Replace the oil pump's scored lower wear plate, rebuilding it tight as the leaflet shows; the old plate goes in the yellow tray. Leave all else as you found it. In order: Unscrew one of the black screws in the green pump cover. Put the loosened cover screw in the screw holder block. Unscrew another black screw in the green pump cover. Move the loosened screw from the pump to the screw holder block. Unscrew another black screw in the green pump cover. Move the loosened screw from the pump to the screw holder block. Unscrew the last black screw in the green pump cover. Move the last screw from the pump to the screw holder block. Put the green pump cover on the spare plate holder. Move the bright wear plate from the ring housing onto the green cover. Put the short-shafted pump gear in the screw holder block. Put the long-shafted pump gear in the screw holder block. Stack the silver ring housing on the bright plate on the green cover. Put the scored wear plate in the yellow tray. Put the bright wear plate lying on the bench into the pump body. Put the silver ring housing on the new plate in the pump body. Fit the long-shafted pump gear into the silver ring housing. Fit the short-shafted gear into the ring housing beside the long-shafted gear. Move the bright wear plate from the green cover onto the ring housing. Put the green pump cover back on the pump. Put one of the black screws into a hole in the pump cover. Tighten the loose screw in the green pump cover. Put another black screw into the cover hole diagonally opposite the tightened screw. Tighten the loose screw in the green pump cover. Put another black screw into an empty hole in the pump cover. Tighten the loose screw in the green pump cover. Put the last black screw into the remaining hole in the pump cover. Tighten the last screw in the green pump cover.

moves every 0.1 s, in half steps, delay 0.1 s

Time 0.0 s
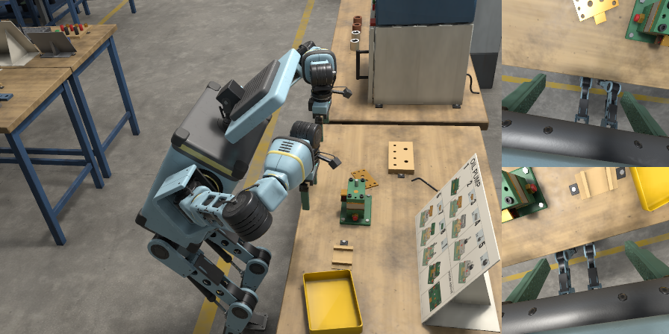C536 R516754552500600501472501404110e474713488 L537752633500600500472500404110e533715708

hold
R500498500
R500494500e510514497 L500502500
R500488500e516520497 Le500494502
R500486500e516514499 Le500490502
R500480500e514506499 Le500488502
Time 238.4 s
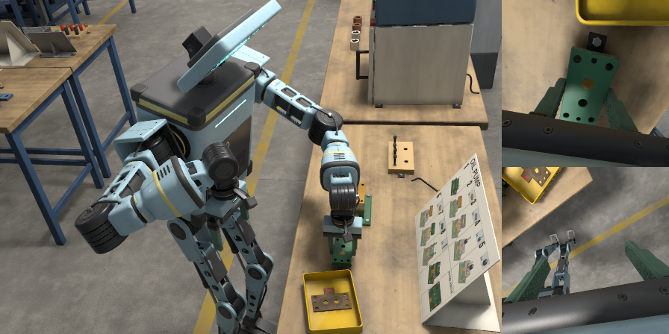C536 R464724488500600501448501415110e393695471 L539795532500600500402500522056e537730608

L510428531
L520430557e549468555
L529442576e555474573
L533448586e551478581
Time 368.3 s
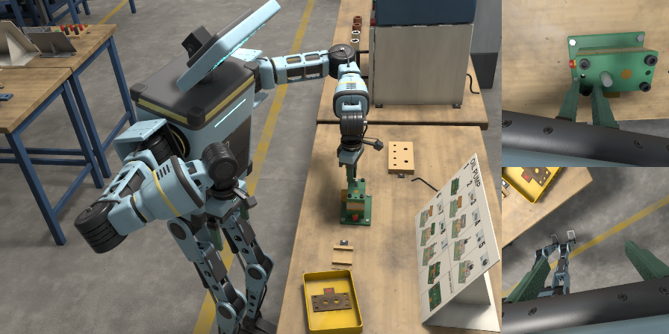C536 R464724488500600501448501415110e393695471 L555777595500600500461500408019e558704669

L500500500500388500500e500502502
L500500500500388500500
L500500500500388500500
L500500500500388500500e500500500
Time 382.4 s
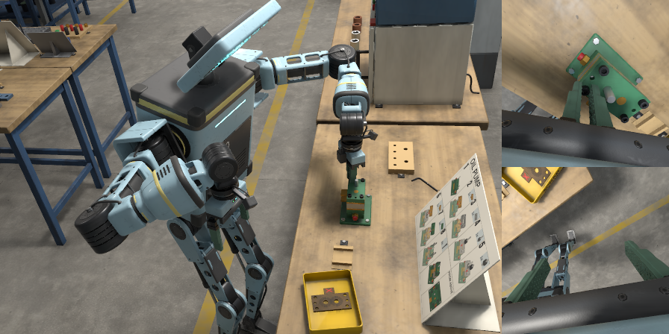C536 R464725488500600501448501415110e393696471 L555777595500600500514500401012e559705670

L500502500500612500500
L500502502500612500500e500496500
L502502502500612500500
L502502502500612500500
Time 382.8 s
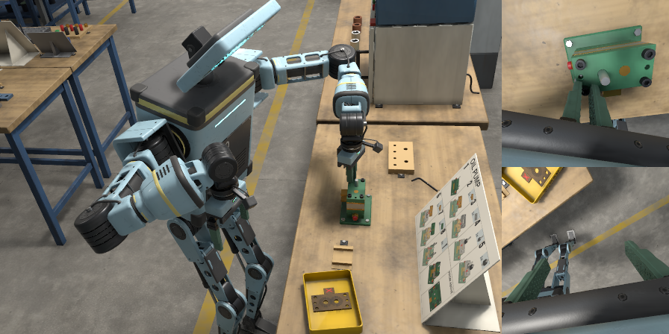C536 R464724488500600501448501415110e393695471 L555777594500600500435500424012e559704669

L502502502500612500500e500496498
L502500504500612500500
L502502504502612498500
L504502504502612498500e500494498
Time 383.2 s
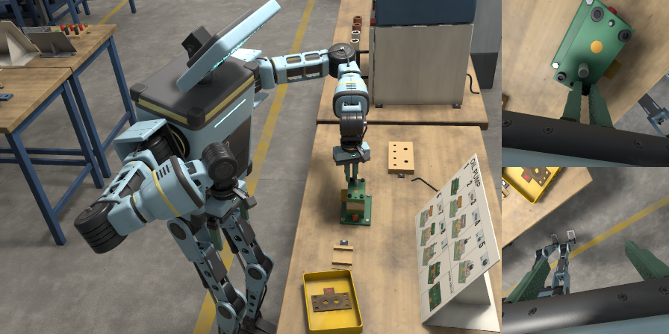C536 R464724488500600501448501415110e393695471 L555777594500600499400500499012e559704669

L504500504500612500500
L504502504500612500500
L506502502500612498500e500496498
L506502502500612498500
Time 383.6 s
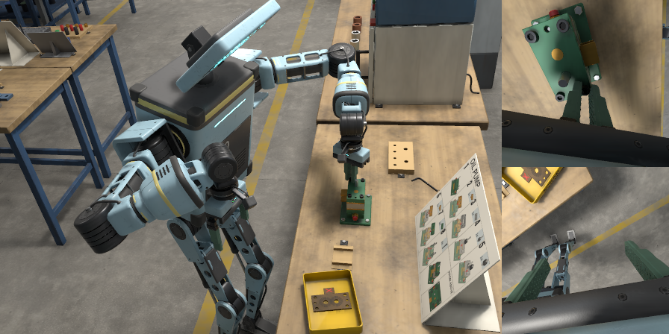C536 R464724488500600501448501415110e393695471 L554777594499600500442500581012e558703669

L506502502500612498500
L506502502500612498500e500496500
L506502502500612498500
L506502500500612498500
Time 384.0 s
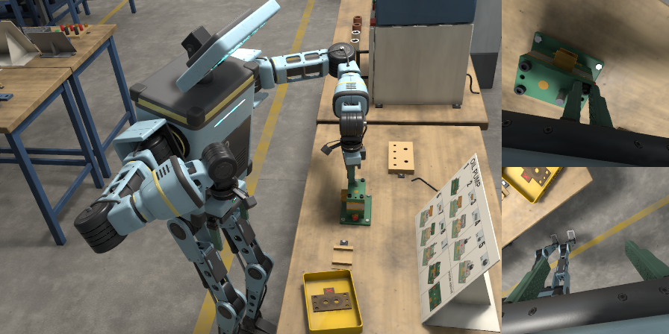C536 R464724488500600501448501415110e393695471 L554777595500600500523500597012e558703669

L506502500500612498500e500496498
L506502500500612498500
L506502500500608500500
L504502500500570500500
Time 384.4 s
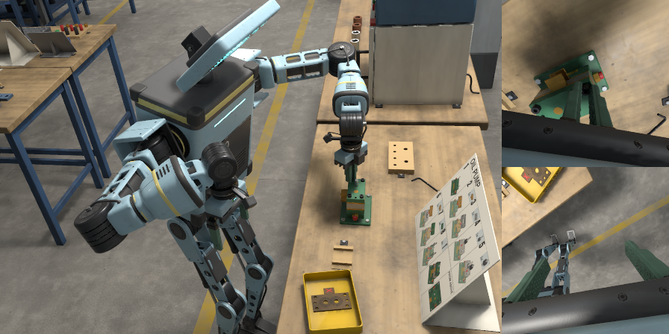C536 R464724488500600501448501415110e393695471 L555778595500600500588500547012e558703669

L504500500498526498500e500494500
hold
hold
L504500500500486500510
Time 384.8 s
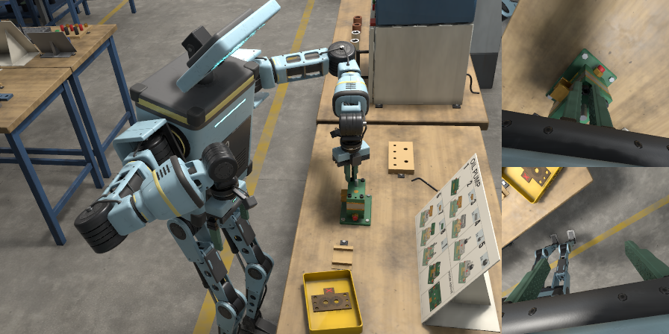C536 R464724488500600501448501415110e393695471 L555778595500600500596500526012e559702669

L504500500500470500507
L502502500500436500500
L500500500500404500500
L500500500500390500500e500498498
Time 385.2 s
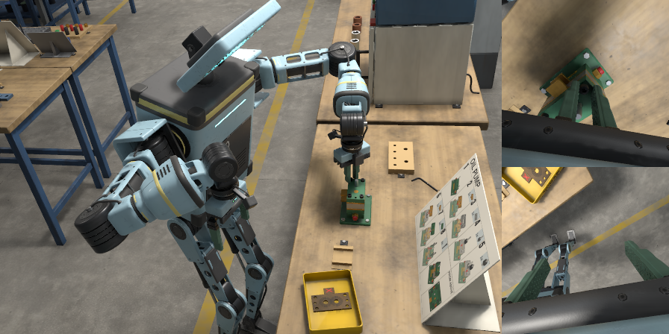C536 R464724488500600501448501415110e393695471 L555778595500600500587500550019e559703669

L500500500500388498500
L500500498500388498500
L500500500500388500500e500502500
L500500500500388500500
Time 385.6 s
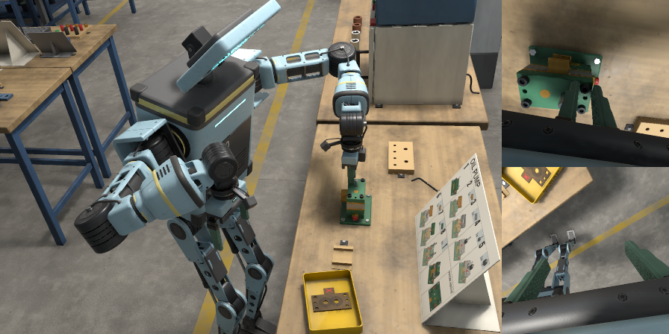C536 R464724488500600501448501415110e393695471 L555778595501600500520500598019e558703669

L500500500500386500500
L500500500500386500500e500500500
L500500500500388500500
L500500500500388500500
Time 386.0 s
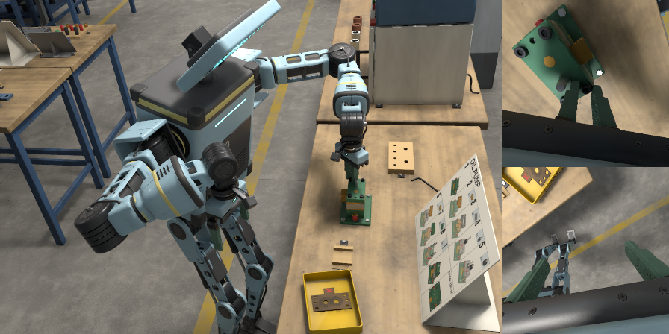C536 R464724488500600501448501415110e393695471 L555778595501600500439500579019e558703669

L500502500500388500500e500502500
L500500500500388500500
L500498500500388500500
L500500500500388500500e502500500
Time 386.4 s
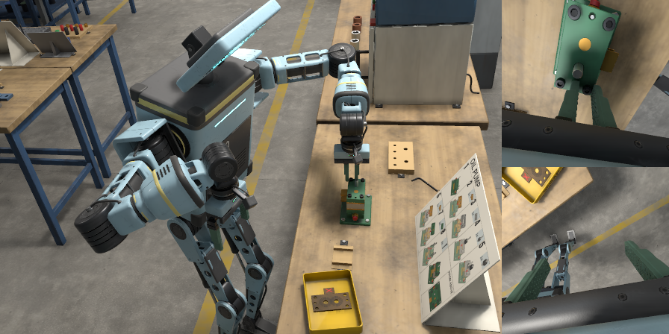C536 R464724488500600501448501415110e393695471 L555778595501600500400501506019e558704669

L500500500500388500500
L500500500500388500500
L500498500500388500500e498500502
L498502500500386500500
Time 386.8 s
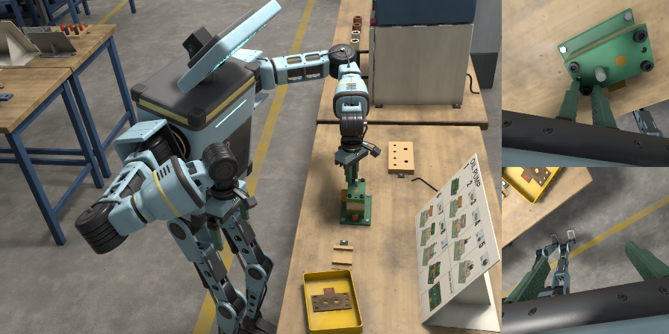C536 R464724488500600501448501415110e393696471 L555777595501600500429501429019e559705669

L500502500500386500500
L500502500500388500500e500502502
L500500500500388500500
L500498500500388500500
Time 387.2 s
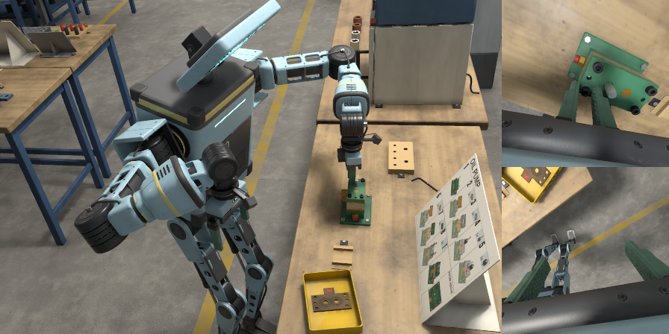C536 R464725488500600501448501415110e393695471 L555778595500600500508500400019e558705669

L500500500500388500500e500502502
L500500500500390498500
L500500500500426500500
L500500500500472500500
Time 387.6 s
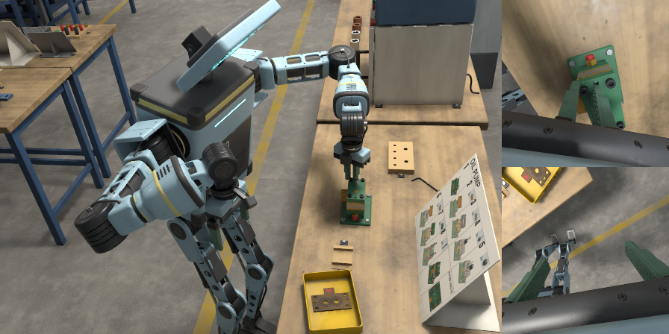C536 R464724488500600501448501415110e393695471 L555778595500600500584500445019e558706670

hold
L500500500500500500500
L500500500500500500481
hold
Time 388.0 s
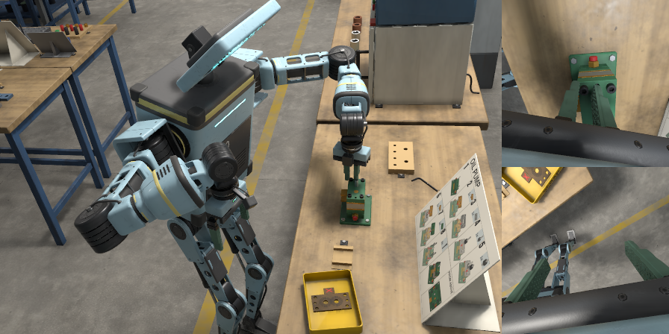C536 R464724488500600501448501415110e393695471 L555778595500600500587500450019e558706670

hold
hold
L502500498500504500500
L502500498500540500500
L502500498498586500500e502494500
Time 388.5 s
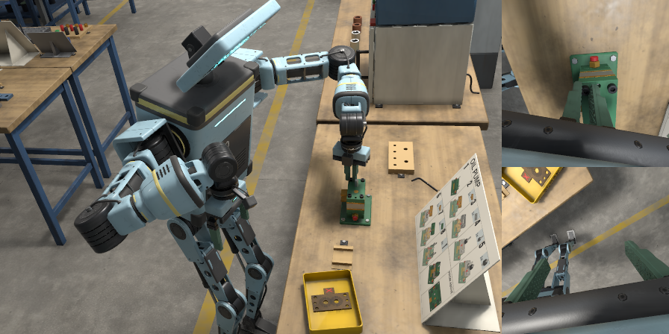C536 R464724488500600501448501415110e393695471 L555778595500600501586500449012e558706670

L502500498498610500500
L502500498500616500500
L502500500500616500500e498494498
L502500500500616500500
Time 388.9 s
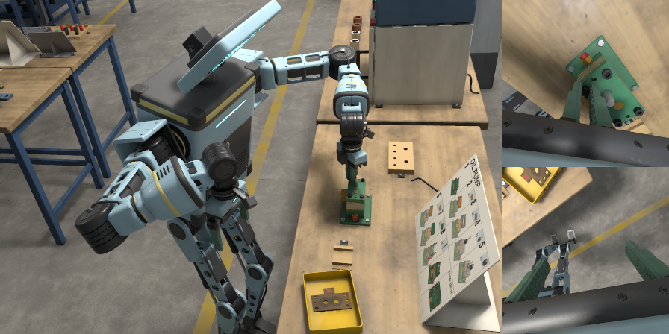C536 R464724488500600501448501415110e393696471 L555778595500600500529500404012e559706669

L502502500500616500500e500494500
L502502500500616500500
L502502502500616500500
L502502502500616500500e500494500
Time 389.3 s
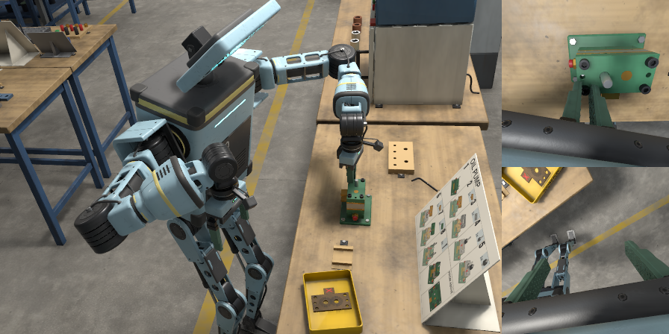C536 R464725488500600501448501415110e393695471 L555778594500600500445500417012e559705669

L502502502500614500500
L502502502500614500500
L502502502500616500500e500494500
L504502504500616500500
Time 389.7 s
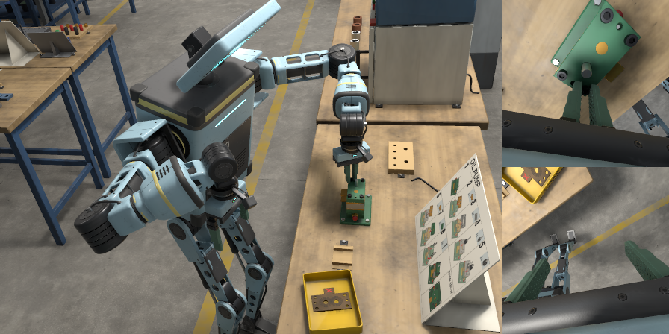C536 R464724488500600501448501415110e393695471 L555778594500600500400500500012e559704669

L504502504500616498500
L504502504500614498500e500496500
L506502502500614498500
L506502502500616498500
